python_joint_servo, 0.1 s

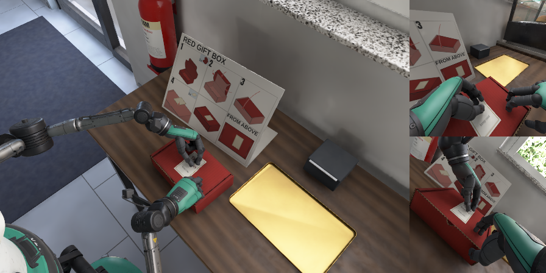R joints 14 29 -33 130 -5 -76 42, 471 -106 68, 32 1 -95, 95 4 32, 38, tips 15 21 124, 24 73 126, 6 73 125, -10 40 66, -22 39 59. L joints 63 25 -61 76 86 -51 17, 559 -47 83, -31 -54 -78, -87 50 0, 3, tips 15 -37 125, 23 -56 125, 6 -55 124, -10 -40 66, -21 -39 60. Torso joints 285. Base. Camera 219 -409 925, 42 39 -82, 64 -77 -3
right.servo_j([0.250, 0.500, -0.575, 2.262, -0.088, -1.329, 0.729])
right.gripper.move(0.038)
right.move_thumb(0.015, 0.021, 0.124)
right.move_index(0.024, 0.073, 0.126)
right.move_middle(0.006, 0.073, 0.125)
right.move_ring(-0.010, 0.040, 0.066)
right.move_little(-0.022, 0.039, 0.059)
left.servo_j([1.092, 0.435, -1.064, 1.326, 1.505, -0.884, 0.288])
left.gripper.move(0.003)
left.move_thumb(0.015, -0.037, 0.125)
left.move_index(0.023, -0.056, 0.125)
left.move_middle(0.006, -0.055, 0.124)
left.move_ring(-0.010, -0.040, 0.066)
left.move_little(-0.021, -0.039, 0.060)
torso.move(0.285)
base.move(0.000, 0.000, 0.000)

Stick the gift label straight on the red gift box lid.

right.servo_j([0.254, 0.495, -0.580, 2.249, -0.081, -1.331, 0.727])
right.move_index(0.023, 0.074, 0.125)
right.move_middle(0.006, 0.073, 0.126)
right.move_little(-0.021, 0.039, 0.059)
left.servo_j([1.077, 0.463, -1.060, 1.360, 1.505, -0.884, 0.294])
left.gripper.move(0.004)
left.move_middle(0.006, -0.056, 0.125)
left.move_ring(-0.010, -0.040, 0.067)
